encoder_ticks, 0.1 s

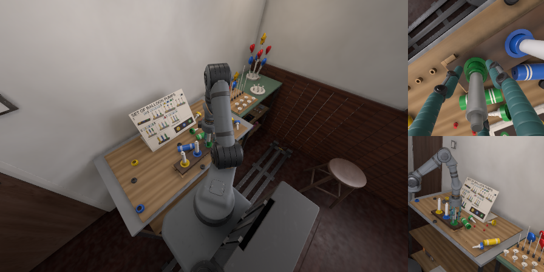R joints 63 -28 41 125 -3 17 -50, 383 -313 79, 0 1 -100, -17 98 1, 57. Torso joints 809. Base. Camera -6 115 847, 45 -44 -78, -70 -71 0
2764,1727,2510,3468,2013,2243,1476,57,809,0,0,2048

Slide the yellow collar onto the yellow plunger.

2763,1730,2476,3473,2003,2275,1469,57,809,0,0,2048
